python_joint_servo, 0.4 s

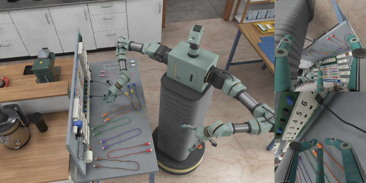R joints -16 84 -30 125 17 -69 -54, 375 -512 101, 64 -35 -69, -60 34 -73, 23, tips 0 -17 146, 18 10 146, -18 10 146. L joints 95 71 -96 122 -88 77 52, 383 230 286, -2 -53 -85, 88 39 -27, 142, tips 0 82 147, 71 -41 147, -71 -41 147. Torso joints 481. Base. Camera 1120 437 1491, -51 -43 -74, -61 79 -4
right.servo_j([-0.282, 1.465, -0.531, 2.189, 0.303, -1.211, -0.938])
right.gripper.move(0.023)
right.move_thumb(0.000, -0.017, 0.146)
right.move_index(0.018, 0.010, 0.146)
right.move_middle(-0.018, 0.010, 0.146)
left.servo_j([1.658, 1.240, -1.673, 2.131, -1.536, 1.336, 0.905])
left.gripper.move(0.142)
left.move_thumb(0.000, 0.082, 0.147)
left.move_index(0.071, -0.041, 0.147)
left.move_middle(-0.071, -0.041, 0.147)
torso.move(0.481)
base.move(0.000, 0.000, 0.000)

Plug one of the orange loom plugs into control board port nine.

right.servo_j([-0.065, 1.185, -0.582, 2.049, 0.370, -1.193, -1.303])
right.move_thumb(0.000, -0.018, 0.146)
right.move_middle(-0.019, 0.010, 0.146)
